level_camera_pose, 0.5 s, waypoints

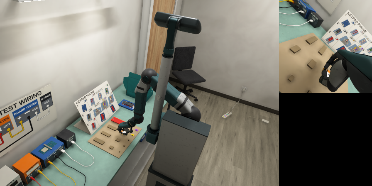R -31 1098 1069, 0 100 0, -88 0 47, 1, tips 18 35 106, 18 58 108, 7 44 65. Base. Camera 1150, 5 55 84, 100 -9 0
R492774517500600500412500547001t500500500i500500500m500500500 B500500500

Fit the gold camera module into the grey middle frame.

R466766528500600500411500546000t501503499i500497499
